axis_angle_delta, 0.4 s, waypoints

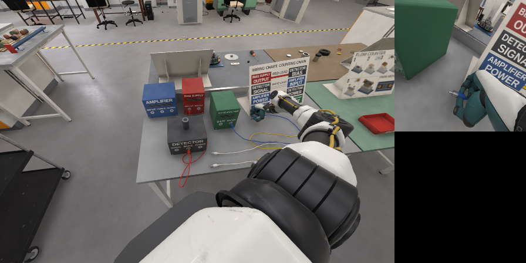R 309 -702 884, 6 23 -97, 94 -34 -2, 1, tips 18 35 105, 19 57 108, 7 44 64, -9 41 57, -21 40 52. Base. Head -38 52. Camera 49 -54 1536, 48 -38 -79, -62 -79 0

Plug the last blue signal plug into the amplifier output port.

position: 2.7 0.9 10.1; rotation: 0.88 0.40 -0.26 11.7; gripper: 0.0; thumb: 0.1 1.4 -0.7; index: 0.3 -1.5 -0.9; middle: 0.0 0.1 -0.1; ring: -0.1 0.1 -0.1; little: 0.0 0.1 -0.1
base: 0.0 0.0 0.0
